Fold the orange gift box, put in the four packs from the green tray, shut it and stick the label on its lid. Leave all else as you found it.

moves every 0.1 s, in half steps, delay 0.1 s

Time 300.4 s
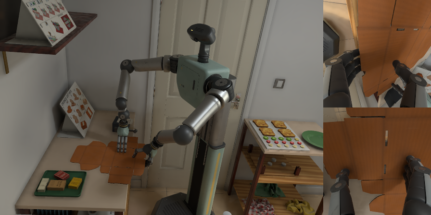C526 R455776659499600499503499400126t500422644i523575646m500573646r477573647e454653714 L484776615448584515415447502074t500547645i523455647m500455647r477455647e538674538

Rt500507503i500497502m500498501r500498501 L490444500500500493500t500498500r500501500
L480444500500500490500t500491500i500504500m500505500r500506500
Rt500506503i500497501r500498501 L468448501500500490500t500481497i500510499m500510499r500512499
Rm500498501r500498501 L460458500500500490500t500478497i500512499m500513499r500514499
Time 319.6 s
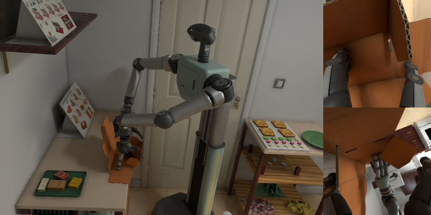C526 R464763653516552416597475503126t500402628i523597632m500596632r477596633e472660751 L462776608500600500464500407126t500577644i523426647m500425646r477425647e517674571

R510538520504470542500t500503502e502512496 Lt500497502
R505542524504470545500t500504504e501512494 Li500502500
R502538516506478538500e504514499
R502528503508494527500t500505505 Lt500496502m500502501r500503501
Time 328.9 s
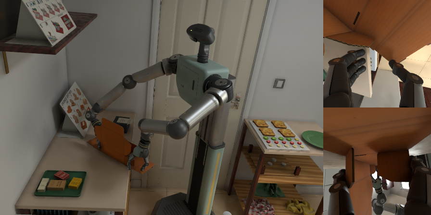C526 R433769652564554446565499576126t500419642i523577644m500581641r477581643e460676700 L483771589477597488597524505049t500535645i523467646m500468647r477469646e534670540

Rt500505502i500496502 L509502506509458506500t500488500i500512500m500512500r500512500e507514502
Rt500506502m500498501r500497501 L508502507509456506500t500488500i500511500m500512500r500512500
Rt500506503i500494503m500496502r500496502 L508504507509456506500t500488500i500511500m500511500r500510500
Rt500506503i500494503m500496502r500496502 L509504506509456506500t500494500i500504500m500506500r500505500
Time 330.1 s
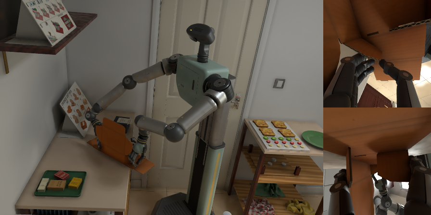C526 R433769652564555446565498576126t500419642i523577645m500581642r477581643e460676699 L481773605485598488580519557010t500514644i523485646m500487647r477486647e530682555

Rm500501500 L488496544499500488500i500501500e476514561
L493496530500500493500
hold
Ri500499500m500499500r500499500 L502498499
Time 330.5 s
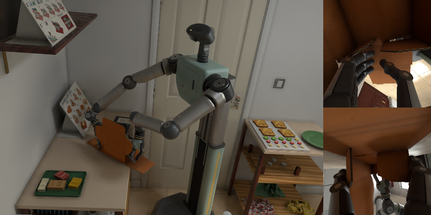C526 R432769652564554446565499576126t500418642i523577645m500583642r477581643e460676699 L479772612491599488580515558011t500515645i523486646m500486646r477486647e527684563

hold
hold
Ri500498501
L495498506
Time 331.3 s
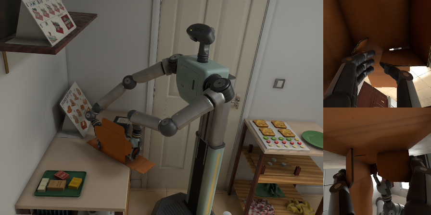C526 R433769652564554446565499576126t500418641i523578645m500582642r477581642e460676699 L473772616491599486578516560011t500515645i523487647m500486646r477486647e523683571

L459500516498494504500
Rt500504502i500497501m500499500r500499501 L468498511
Rt500506503m500498501r500498501 L484498505498498501500i500498500
Ri500496501
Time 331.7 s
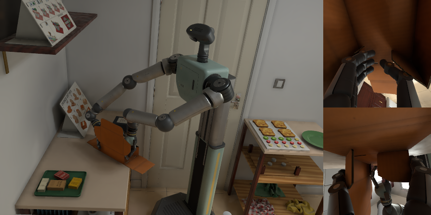C526 R432769652564554446565498576126t500418641i523577645m500582642r477581642e460676699 L466772619490598485576518562011t500515645i523486647m500486646r477486647e520682576

Rt500506503m500498501r500497501
Ri500496502 Li500500499
Rt500506503m500498501 Li500501500
Rt500507503i500496502m500498501r500498501 Lt500501501
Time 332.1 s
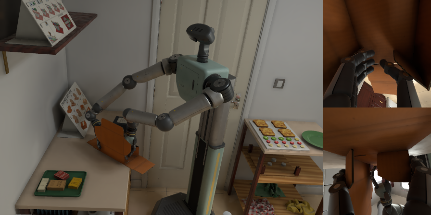C526 R432769652564554446565499576126t500419642i523577645m500581642r477580643e460676699 L466772619489598484576518562011t500515645i523485647m500486646r477486647e520681577

Rt500506503
Rt500505502
Rt500503502r500499501 L504498499m500499501
Ri500498501
Rt500502501m500499500
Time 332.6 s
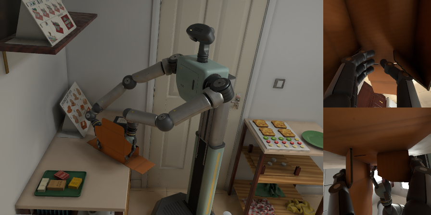C526 R433769652564554446565499576126t500419642i523577645m500580642r477580643e460676699 L466772619489598484576518562012t500516646i523486647m500486647r477486647e520681577

Rt500502501r500499500 Lt500500499m500499500
Rt500501501i500498501m500501500 L503498498
hold
Rt500501500i500499500r500500501 L502498496500502500500
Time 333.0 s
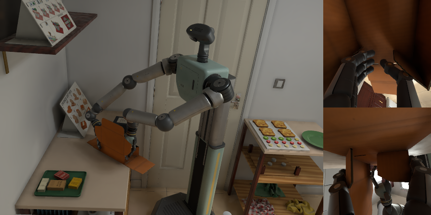C526 R433769652564554446565499576126t500418641i523577645m500581642r477580643e460676699 L466772619489598484576518562012t500516645i523486647m500486647r477486647e520681577

R506496498500504500500m500499500r500500501 L498496487501506502500
R506496495500508500500m500498500 L493496478501512502500
R505496494501508502500 L489498473500514500500
R507494492501508502500t500499500i500501500m500502499r500497501 L489498473500514500500
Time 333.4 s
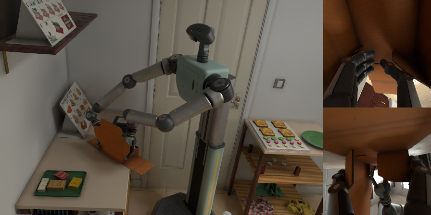C526 R433769651562554443568498573126t500417640i523577645m500581642r477582643e459674702 L465772616488598485580519558012t500516645i523486647m500486647r477486647e520681573

R505494494500508500500t500504502i500498501m500501500r500494502 L491498472500514500500
R505496494498508501500t500510505i500495502m500498502r500493503 L491498474500514500500
R506498495498508501500t500515506i500492503m500495502r500493503 L491498474500514500500
R505496496500506500500m500495502 L498498471500514500500
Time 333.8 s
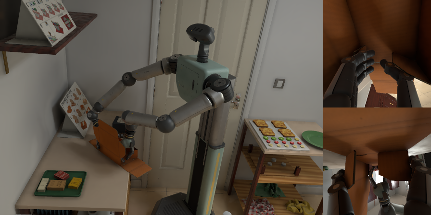C526 R433769650558555440573498569126t500418641i523577645m500581642r477579643e459671706 L462772610487598486585518549013t500516645i523486647m500486647r477486647e521679569

Rt500511505 L523498470502510499500
Ri500494503r500494503 L543498467502508496500
Ri500494502 L549498462502508496500
R506498498498500501500t500506503i500495502m500499501 L545496460502512496500m500501500
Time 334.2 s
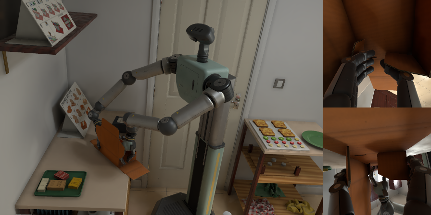C526 R433769650557555438574498567126t500423643i523575646m500577644r477577645e459671707 L467772604487598488589517542013t500516645i523486647m500485647r477486647e525680560

Rt500505503m500498502r500494503 L544496459501516494500
Rt500503502m500499501r500495502 L541492458502520493500e521484451
Rt500502501i500496502m500500501r500496502 L540488457504526492500e513466448
Rt500502501r500497502 L535488461502526493500e510466454
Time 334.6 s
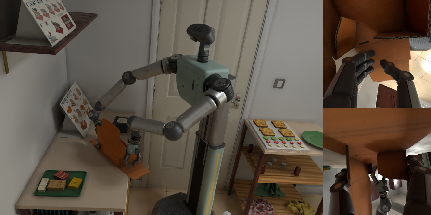C526 R433769650557554438575498567126t500421643i523575646m500577644r477577645e459671707 L475771596490599490594513532012t500516645i523486647m500486647r477486647e530679551

Rt500502500i500497501r500498501 L521494479501514494500
Rt500501500m500500499 L508496494
Rm500501499
R502498499i500498501
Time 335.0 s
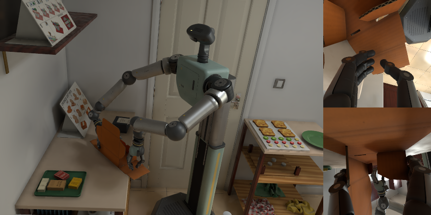C526 R433769650557554438574498567126t500420642i523575646m500577645r477578645e459671707 L480770591493599493597509521012t500516645i523486647m500486647r477486647e531674545

hold
hold
hold
hold
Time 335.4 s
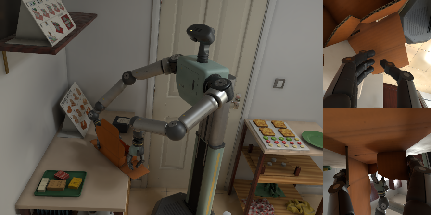C526 R433769649557554438574498567126t500420642i523575646m500578644r477578645e459671707 L480770591493599493597509521012t500516645i523486647m500486647r477486647e531674545

hold
Ri500498501
Li500499500m500499500
Rt500507503i500494502m500497501r500495502 L528494501503508510500t500504500i500495500m500496500r500496500
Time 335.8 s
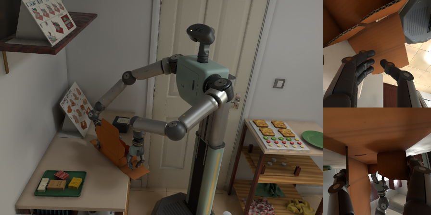C526 R433769650557554438574498567126t500420642i523575646m500578644r477578645e459671707 L480770591493599493597509521012t500516645i523486647m500486647r477486647e531674545

Rt500516507i500489504m500493503r500490504 L569486505505520524500t500507500i500492500m500492500r500492500
R504498499t500526509i500484505m500488505r500485506 L597484509509528531500t500510500i500489500m500490500r500490500
Rt500528508i500482505m500487505r500483506 L590490512510528533500t500512500i500488500m500488500r500488500
Rm500488504 L571500514509528531500t500513500i500488500m500488500r500488500e604506436
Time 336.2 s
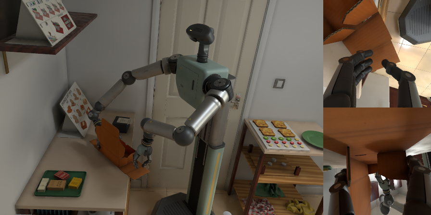C526 R433769650557554438575498567126t500422644i523574647m500576645r477577645e458671707 L494768593475597499597525507027t500523645i523478647m500478647r477478647e550677530

Rt500525507i500484505m500489504r500486505 L562506516507528530500t500513500i500488500m500488500r500488500e614510446
Rt500521506i500485504m500490503r500487504 L557508515509526531500t500513500i500488500m500488500r500488500e633518457
R503500500t500520506i500486504m500491503r500488504 L548514514509524531500t500512500i500489500m500488500r500489500e634524471
R503502500t500515505i500490503m500493502r500491503 L537520509507524530500r500492500e614524488
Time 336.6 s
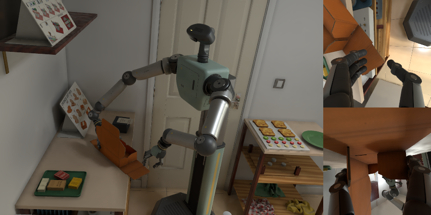C526 R433769649557554438574498567126t500423644i523574647m500576645r477576645e459671707 L505769597458590510590543492051t500535645i523466647m500466647r477466647e569679522

Rt500510505i500493503m500497502r500494503 L533524507509526531500e599522498
R503504500t500507503i500494502m500498501r500496502 L536530511509530536500e581516504
R503506500t500505502i500495502m500499501r500497502 L545550516511538544500
Ri500494502m500497501r500495502 L551574517512542552500
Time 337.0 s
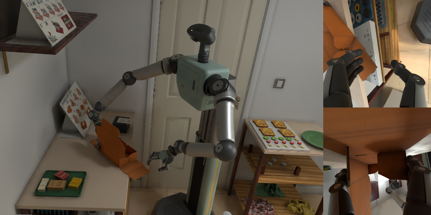C526 R433769649557554438575498567126t500421643i523575646m500577645r477577645e459672706 L514775600441575528572565477067t500543645i523459647m500458647r477459647e594684522

R503506500t500510504i500491503m500495502r500492503 L540600510509530538500
Rt500515506i500488504m500492503r500489504 L513610498505514519500
Rt500518506i500487504m500491503r500489504 L470586470e466540531
Rt500520507i500486505m500490504r500488505 L435550441501502502500e454514510
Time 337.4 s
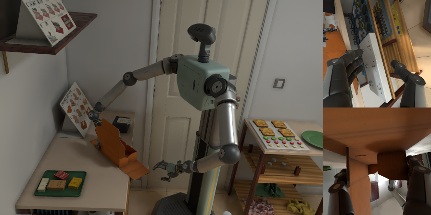C526 R433769649557555438574498567126t500422643i523574646m500576645r477577645e459672706 L520795600432559543550581469068t500543645i523459647m500458647r477458647e593694529

Rt500520507m500490504 L415520421e454494495
Rt500518506i500486504 L417504425e460488493
Rt500519506m500489504 L449498453
Rt500517506 L483498485
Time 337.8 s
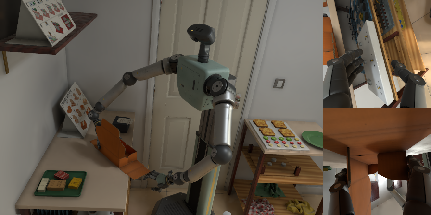C526 R433769649557554438574498567126t500423644i523574647m500576645r477577645e459672706 L505799586432558544549581469068t500543645i523459647m500458647r477458647e587693528

hold
Rt500515505i500487504m500490503r500488504
Rt500515505i500488504m500491503r500489504
Rt500514505r500490504
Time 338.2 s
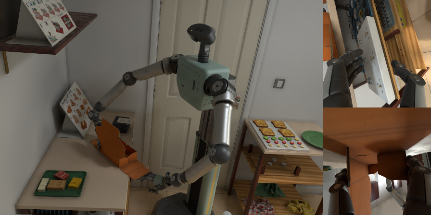C526 R433769649557554438574498567126t500422643i523574646m500576645r477577645e459672706 L503799584432559543550581469068t500543645i523459647m500458647r477458647e586693528

Rt500513505i500489504m500493503r500492504 L498500501
Rt500510504i500492503m500494502r500494503
Rt500506503i500494503m500496502r500494503
Rt500504502i500494502r500495502
Rt500504502i500494502m500497501
Rt500509504i500491503m500494502r500492503 L501498502
Rt500514505i500489503m500491503r500490504 L501482502501500502500
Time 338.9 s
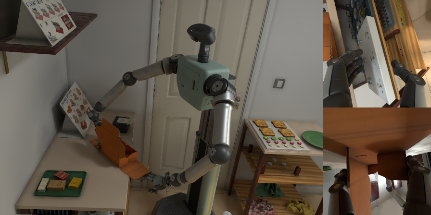C526 R433769650557554438574498567126t500421643i523574646m500576645r477578644e459672706 L502799584432559543550581469068t500543645i523459647m500458647r477458647e585693528

Rt500517506i500488504m500490504r500489505 L503460500503500508500
Rt500518506i500487504m500489504r500488504 L502444499504500509500
Rt500515505i500488504m500491503r500489504 L500440503
Rm500490503 L493438508502500503500
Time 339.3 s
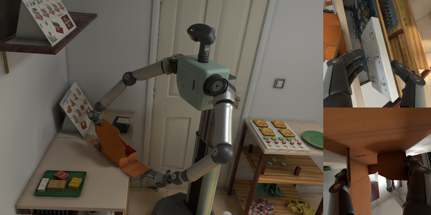C526 R433769650557554438575498567126t500422643i523574646m500576645r477577645e459672706 L503790584429555545546584471068t500543645i523459647m500458647r477458647e589688524

Rr500491504 L488440511504502505500e501472482
Rt500513505m500492503 L482442513504506505500i500499499
Rt500510504i500492503m500494503r500493503 L477448515504508505500
Rt500506503i500494502m500496502r500495502 L472452519504510505500i500498499
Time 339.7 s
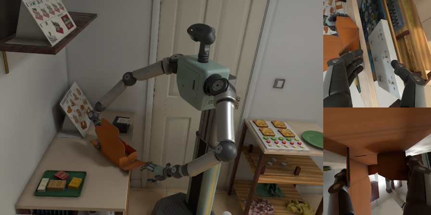C526 R433769650557554438574498567126t500422643i523574647m500575645r477577645e459672706 L500779586429552547544585471068t500543645i523459647m500458647r477458647e590684521

Rt500504502i500495502m500497501r500496502 L465454519502514503500i500497500
Rt500504502i500495502m500498501 L460458520501518502500
Rt500504502r500496502 L455464524500520500500i500497500
Rt500509504i500493503m500496502r500494503 L455470527500518500500i500497500
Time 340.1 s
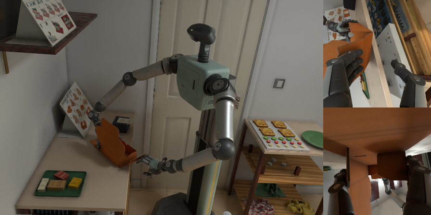C526 R433769650557554438574498567126t500420642i523574646m500576645r477578644e459672706 L491769591434550556538587468068t500543645i523459646m500458647r477458647e583679519

Rt500515506i500490503m500492503r500490504 L456474531500514500500
Rt500518507i500488504m500490504r500488505 L457478536500510500500e449498509
L459482539e451502512
L460490543
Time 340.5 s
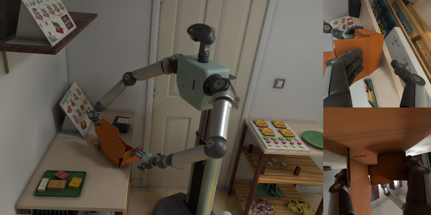C526 R433769650557554438575498567126t500422643i523574647m500576645r477578645e459672706 L482764598439550562535587465068t500543645i523458646m500458647r477458647e573679521

L461498545
Rt500516505 L473502533i500498501
L484500522i500496501
Rt500514505i500490503m500492503r500490504 Lm500498500
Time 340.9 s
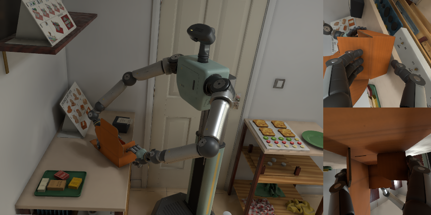C526 R432769650557555438574498567126t500422643i523574647m500576645r477578645e459672706 L475764605439549562535587465066t500543645i523459646m500459647r477458647e568682524

Li500496501
Rt500511504i500492502m500493502r500493503 Lt500499500i500498501m500499500
Rt500506503i500495502m500496501r500495502 L499500506498498501500i500500501
Rt500504502m500498501r500496502 L493500510497494502500t500492500i500504500m500504500r500504500
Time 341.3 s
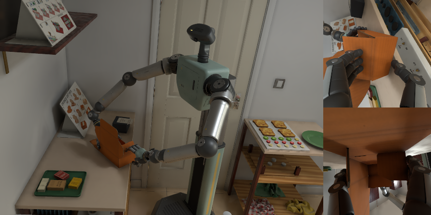C526 R433769650557555439574498567126t500421643i523574647m500575646r477577645e459672706 L474763606439549562535587465068t500543645i523459646m500458647r477458647e568682524

Rt500504502i500496502m500500501r500497502 L489500516496492505500t500484498i500508499m500509499r500509499
Rt500506503r500496502 L489500516496492505500t500473494i500513498m500515498r500515498
Rt500510504i500494502m500496501r500493503 L488500514495492504500t500474493i500514498m500516498r500516498
Rt500514506i500492503m500493502r500491504 L488502514494492502500t500474491i500518498m500518497r500517497
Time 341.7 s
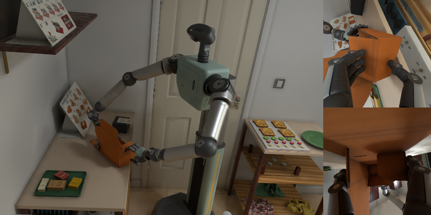C526 R433769650557555439574498567126t500420642i523574647m500577645r477579644e459672706 L472763608435548558533588465040t500526642i523468645m500468645r477469645e567684526

R506500498t500506503i500496501m500497501r500496502 L491504514487494492500t500486496m500512498r500512498
R508498497t500499500i500501500m500501500r500501500 L491500517477498483500t500512505i500501502m500497502r500497502
R508496494t500499499m500502499r500501499 L488500517471500475500t500516506m500493503r500492503e436468508
Rt500499499i500501499m500502499r500501499 L489504516468502471500t500517507i500498503m500494503r500494503e422464517
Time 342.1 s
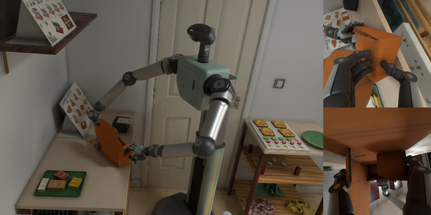C526 R432769650556555438575498566126t500418642i523575646m500577645r477580644e459672707 L470763610438560550542579456026t500520642i523475645m500477645r477478645e560681527

Ri500501499m500502499r500501499 L494508512465500471500t500513504i500500502m500499501r500498501
Rr500502499 L499510508465500471500i500500501
L502510506467500470500t500497499i500502499
Rm500501500 L501510504466500468500t500489497i500505498m500504499r500503499
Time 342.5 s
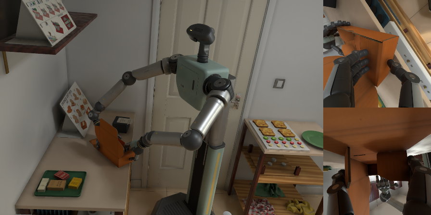C526 R433769650557554438575498567126t500417640i523577645m500579644r477581643e459672707 L468765612453581534556557440045t500535647i523471648m500473647r477474647e544675533

Rt500502502m500498501r500496502 L500514503464500469500t500488497
Rt500506504i500497502m500495502r500494503 L501518502464500469500m500503499
Rm500495502 L502514499473500478500i500504500m500503500r500502500
Rt500508504i500496502r500495502 L503508498486500488500i500504500r500502500
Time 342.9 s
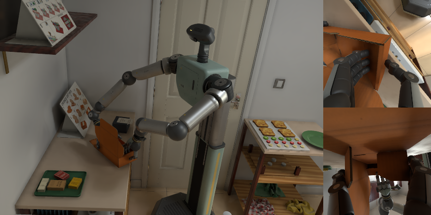C526 R433769650557554438575499567126t500417641i523576646m500579644r477580644e459671707 L468767613472595513565529430033t500526644i523474646m500475646r477476646e528671547

Lm500503500
R506498498t500506503 L505504496t500496500r500502500
Rt500504502i500498501m500498501r500498501 Li500503500
Lt500496499m500503499r500502500
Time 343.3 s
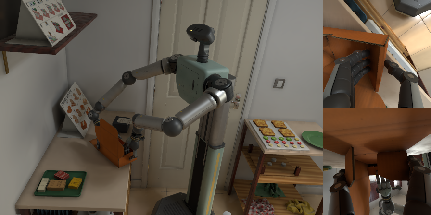C526 R433769650556554438575498567126t500418642i523576646m500578644r477579644e459671707 L468768612475596510566524429030t500525644i523476646m500477646r477478646e527671549

Rt500503502 Lt500495499i500505499m500504499r500503500
Rt500503501i500498500m500499501r500498501 Lt500494498m500505499
Lt500493498i500505499r500503499
Ri500499500 Lt500492498i500505499r500504499
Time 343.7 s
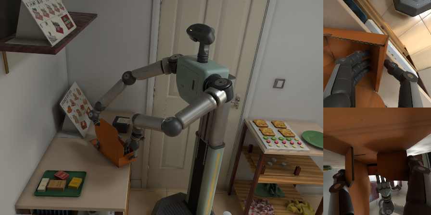C526 R433769650557554438575498567126t500417641i523576646m500579644r477579644e459671707 L468768612475596509566524429028t500524644i523477646m500479646r477479646e527671549

Lt500492498i500505499m500504499
Ri500499501m500497501 Lt500491498i500505499m500504499r500504499
Rt500507504i500496502m500495502r500496502 L503502500499500498500t500490498i500505499m500505499r500504499
L503504500494500495500t500490497i500506499m500505499r500505499
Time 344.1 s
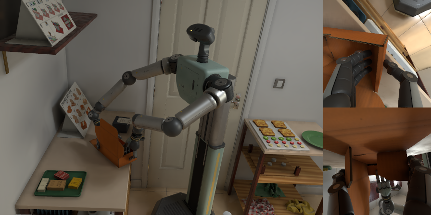C526 R433769650557554438574498567126t500418641i523576646m500578644r477579644e459671707 L468768612475596509566524429024t500522644i523480646m500480646r477481646e527671549

Rm500497501 L503504500490500490500t500489497i500506499m500506499r500505499
Rr500497501 L504504499489500488500t500489497i500506499m500506499r500506499
L504504499489500488500t500489497i500506499m500506499
L506502498487500490500t500489496i500506498m500506498r500506498e475488537
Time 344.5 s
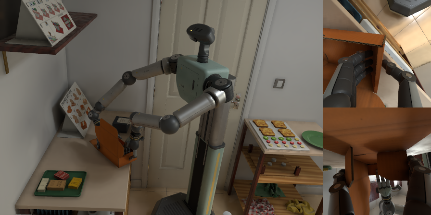C526 R433769650557554438575498567126t500418642i523576646m500578644r477579644e459671707 L469769612482598502567513427015t500517643i523484645m500484645r477485645e522670556

L506498498490500493500t500489496i500506498m500506498r500506498
L504494499t500489496i500506498m500506498r500507498
L503492498499500498500t500489497
L502490499t500489496i500505499m500505499r500506498
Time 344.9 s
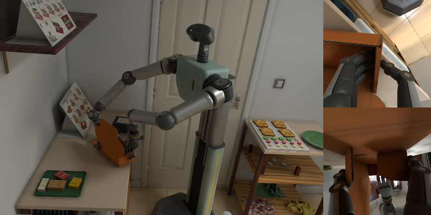C526 R433769650557554438575498567126t500418642i523576646m500578644r477579644e459671708 L469769611487599496568506427006t500513642i523489644m500489644r477489644e519668559

Lt500488496i500505499m500505499r500506498
L501494502t500487495i500506499m500506499r500507498
Lt500486494i500506498m500507498r500508497
Lt500485493i500507497m500508497r500509497
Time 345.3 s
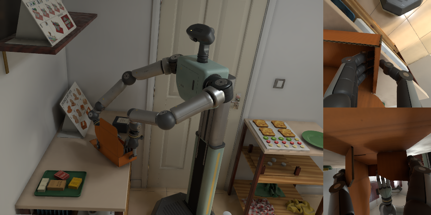C526 R433769650557554438575498567126t500418642i523576646m500578644r477579644e459671708 L469768611487599496568506427005t500512643i523490645m500490645r477490644e519668559

Lt500484493i500508497m500508497r500510497
Lt500483492r500510496
Lt500482492i500508497m500509497r500510496
L501500502499500498500t500481491i500509497r500511496
L501504502495500494500t500480490i500509496m500510496r500511495
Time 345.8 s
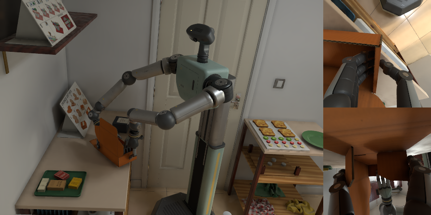C526 R433769650557554438575498567126t500418642i523576646m500578644r477579644e459671708 L469768611488599496568505426004t500512643i523491645m500491645r477491645e519668560

L501506502491500492500
L501506502490500490500t500478489i500510496m500511496r500512495
L501508502490500490500
L502508503490500490500t500476487i500511495m500511495r500512494e482494549
